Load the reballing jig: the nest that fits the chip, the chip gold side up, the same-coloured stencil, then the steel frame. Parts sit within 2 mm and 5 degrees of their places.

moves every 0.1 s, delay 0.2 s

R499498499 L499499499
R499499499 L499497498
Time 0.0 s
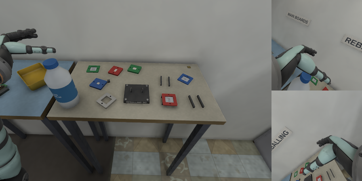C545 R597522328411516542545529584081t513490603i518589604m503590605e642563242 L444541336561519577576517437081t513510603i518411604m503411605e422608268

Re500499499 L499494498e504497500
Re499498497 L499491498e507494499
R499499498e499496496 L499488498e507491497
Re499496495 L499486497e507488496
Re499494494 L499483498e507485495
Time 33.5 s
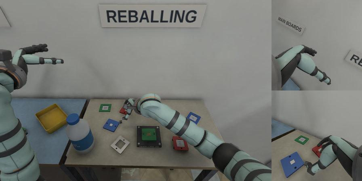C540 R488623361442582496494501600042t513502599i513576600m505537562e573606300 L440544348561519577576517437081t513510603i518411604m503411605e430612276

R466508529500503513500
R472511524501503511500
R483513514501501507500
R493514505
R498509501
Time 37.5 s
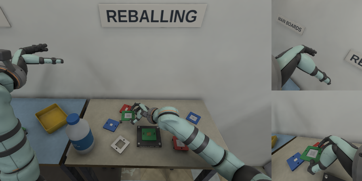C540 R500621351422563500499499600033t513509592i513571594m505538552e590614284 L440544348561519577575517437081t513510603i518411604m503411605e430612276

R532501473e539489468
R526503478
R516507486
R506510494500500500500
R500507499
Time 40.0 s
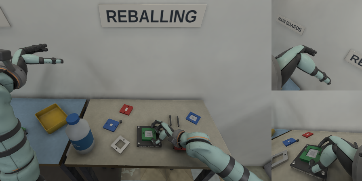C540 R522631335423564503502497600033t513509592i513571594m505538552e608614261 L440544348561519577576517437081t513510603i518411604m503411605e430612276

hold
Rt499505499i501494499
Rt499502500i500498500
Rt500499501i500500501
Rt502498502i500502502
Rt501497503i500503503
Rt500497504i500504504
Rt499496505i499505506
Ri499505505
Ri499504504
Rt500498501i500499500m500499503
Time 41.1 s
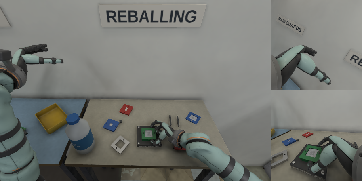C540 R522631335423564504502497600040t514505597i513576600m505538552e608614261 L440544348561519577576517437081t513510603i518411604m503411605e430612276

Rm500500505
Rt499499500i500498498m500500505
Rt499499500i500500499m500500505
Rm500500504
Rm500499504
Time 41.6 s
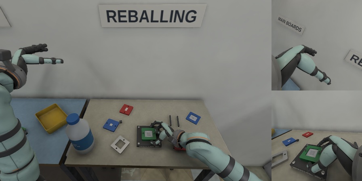C540 R522631335423564503502497600042t513503599i513576600m505538557e608614261 L440544348561519577576517437081t513510603i518411604m503411605e430612276

R498499501m500499503
R498493501
R498486500
R494480499500496499500
R489478498500492498500
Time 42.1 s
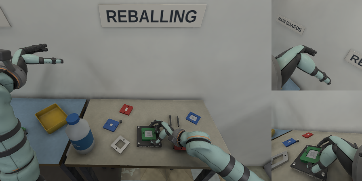C540 R522629335423564503502497600042t513502599i513576600m505536562e608614262 L440544348561519577576517437081t513510603i518411604m503411605e430612276

R484486498500488498500
R481496498501484498500
R479500497501483497500
R479501497501483497500
R479501496501483497500
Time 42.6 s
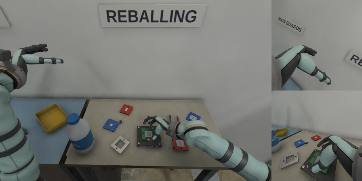C540 R515622333426567489482496598042t513502599i513576600m505536562e610608273 L440544348561519577576517437081t513510603i518411604m503411605e430612276

R479501496500483497500
R479501497500483497500
R479501497501483497500
R479501496501483497500
R478501496501483497500
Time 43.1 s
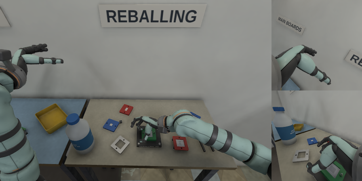C540 R504623330437571468451497587042t513502599i513576600m505536562e607599288 L440544348561519577576517437081t513510603i518411604m503411605e430612276

R478502496501484497500
R478502495500484497500
R479505496500484497500
R481509497501485498500
R488512497501491499500
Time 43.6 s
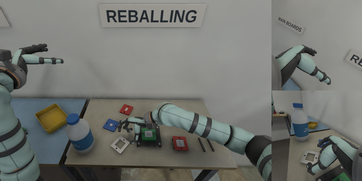C540 R493624327454574451426499568042t513502599i513576600m505536562e596595300 L440544348561519577576517437081t513510603i518411604m503411605e430612276

R495512498500497499500
R498507499500499499500
hold
hold
hold
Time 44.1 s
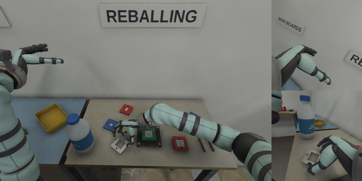C540 R490629326462575447419500558042t513502599i513576600m505536562e589596303 L440544348561519577576517437081t513510603i518411604m503411605e430612276

R498504499
R497508498
R497509497
R498509498
R498508499
R498506500t500502498i500498497
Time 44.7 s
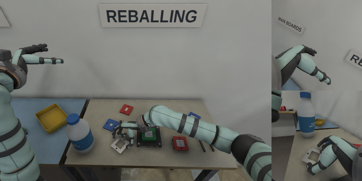C540 R489632325462575447419500558042t513502599i513576600m505536562e588598302 L440544348561519577576517437081t513510603i518411604m503411605e430612276

R498506499t500505494i500496494
R497505497i500496494
R497503497t500504495i500496494
Rt500501499i500498499
Rt500503502i500496501
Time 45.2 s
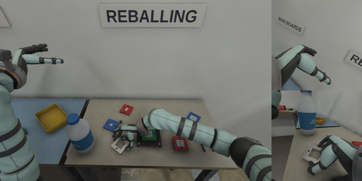C540 R489636324462576447419500558036t513506594i513573595m505536562e587600301 L440544348561519577576517437081t513510603i518411604m503411605e430612276

Rt500507502i501492501m500500498
Rt500511501i501488499m500500497
hold
Rt500506499i501494499
R500499502t500501500i500499500m500500501
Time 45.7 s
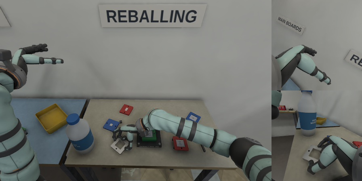C540 R488636324462575447419500558032t513508595i513570594m505536560e587600301 L440544348561519577576517437081t513510603i518411604m503411605e430612276

R501496503t500499501i500501501m500500502
R501496502t500497502i500502502
Rt500496503i500503503
Ri500505505m500500501
R498500500t499499500i499500498m500500501
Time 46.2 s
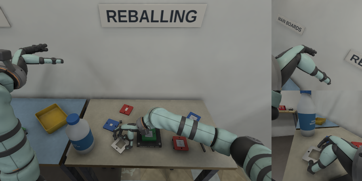C540 R489634325462576447419500558034t513507596i513571596m505536561e588599301 L440544348561519577576517437081t513510603i518411604m503411605e430612276

R497503499t500504494i500497494
R496505497i500497494
Rt500504495i501497496
Ri500496499
Rt499500500i500495499
Rt499503500i500496500
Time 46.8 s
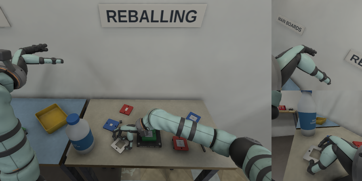C540 R488636324462575447419500558033t513508592i513571592m505536562e587600301 L440544348561519577576517437081t513510603i518411604m503411605e430612276

Rt500507499i501492499m500500498
Rt500512498i501490498m500500497
R499499499
R499494499m500500497
R499488500i502489497m500500497
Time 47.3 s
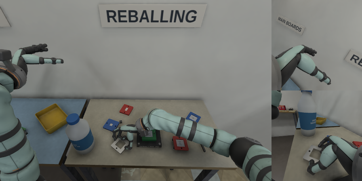C540 R488636324462576447419500558032t514508592i513570592m505536560e587600301 L440544348561519577576517437081t513510603i518411604m503411605e430612276

R499478501500501500500t500510498
R501471501500503500500
R508472502500507500500m500500497
R514478504500512500500
R518488505500516500500
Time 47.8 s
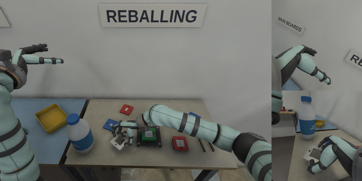C540 R489627324461576448420500560032t513509592i513571592m505536557e590595303 L440544348561519577576517437081t513510603i518411604m503411605e430612276

R519495505500517500500
R519498505500517500500m500501499
R518499505500517500500
R518499505500517500500
R518500505500517500500
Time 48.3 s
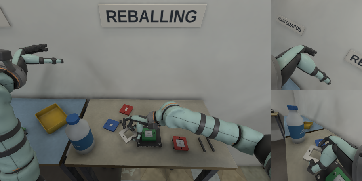C540 R498621328447576461441500580032t513509592i513571592m505537554e601593298 L440544348561519577575517437081t513510603i518411604m503411605e430612276

R518500505500517500500
R518499505499517500500
R518499505499517500500
R518500505500517500500
R517501505500517500500
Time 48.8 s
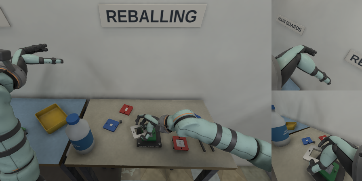C540 R509620332437575480470500595032t513509592i513571592m505537553e609597288 L440544348561519577575517437081t513510603i518411604m503411605e430612276

R515502505500516499500
R510506503500511499500
R504509502500505500500
R500507500500502500500
R499503500
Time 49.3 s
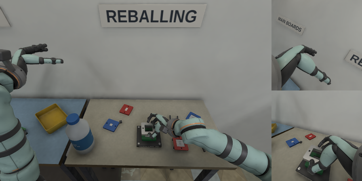C540 R518621335434575499498500600032t513509592i513571592m505537553e611602280 L440544348561519577576517437081t513510603i518411604m503411605e430612276

hold
hold
R498502500500500498500
R498504499
R498505499500499498500
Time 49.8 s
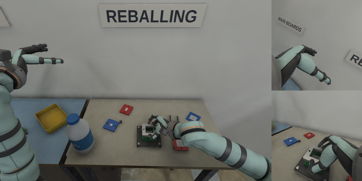C540 R518624335435576500500500600032t513509592i513571592m505537553e611604278 L440544348561519577576517437081t513510603i518411604m503411605e430612276

R498504500
R498504500500500500500
R499504500
R499502500
hold
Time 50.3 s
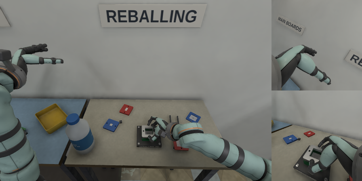C540 R518626335436577500499500600032t513509592i513571592m505537553e610604278 L440544348561519577576517437081t513510603i518411604m503411605e430612276

hold
R498502500
R498504500
R499504500
R499503500
hold
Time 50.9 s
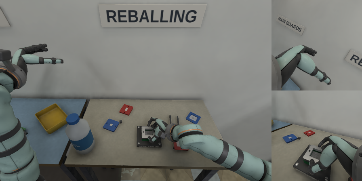C540 R518628335436577500499500600032t513509592i513571592m505537553e610605277 L440544348561519577576517437081t513510603i518411604m503411605e430612276

hold
R499501500t500508499i500491499
Rt500503500i500497500
Rt500499501i500501501
Rt501498501i500502502
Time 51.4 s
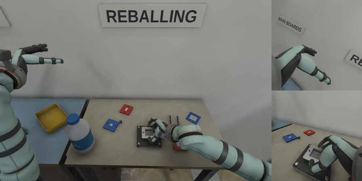C540 R518629335436577500499500600033t514509592i513571592m505537553e610606277 L440544348561519577576517437081t513510603i518411604m503411605e430612276

Rt501497503i500503503
Rt500497504i500503504
Rt499496505i500505506m500500501
Ri500504505m500499505
Rt499497503i500502503m500500505
Rt499498501m500500505
Rm500500505
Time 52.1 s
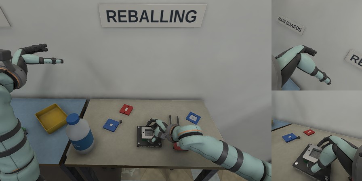C540 R518629335436577500499500600041t514504598i513577600m505537556e610606277 L440544348561519577576517437081t513510603i518411604m503411605e430612276

hold
hold
R498492500i500500499
R499483500
R503474499
